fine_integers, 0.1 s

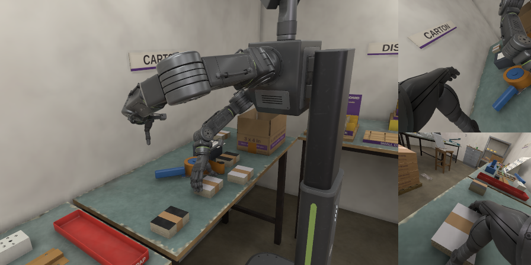R 269 182 27, -36 -6 -93, -8 100 -3, 81, tips 12 -25 95, 17 102 96, 3 104 97, -11 104 93, -24 97 78. L 434 314 250, 22 -27 -94, -60 72 -35, 81, tips 12 29 91, 18 -107 92, 3 -108 94, -11 -108 90, -25 -103 72. Base. Camera -259 926 531, 58 -76 -30, -80 -59 -4
26875,18186,2705,1014,-27738,605,8060,1235,-2488,9470,1738,10196,9593,312,10383,9686,-1057,10416,9343,-2390,9705,7845,43355,31417,24992,-10216,27985,-5008,8060,1241,2890,9149,1776,-10696,9196,338,-10811,9352,-1054,-10833,9014,-2525,-10326,7229,0,0,0

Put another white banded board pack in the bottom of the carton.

26849,18103,2359,1024,-27759,604,8060,1240,-1882,9856,1738,9297,10193,312,9083,10486,-1057,9216,10143,-2390,8705,8645,43349,31396,25000,-10215,27985,-5002,8060,1216,2843,9106,1771,-10698,9192,345,-10809,9279,-1055,-10831,9018,-2529,-10351,7239,-7,-12,-1
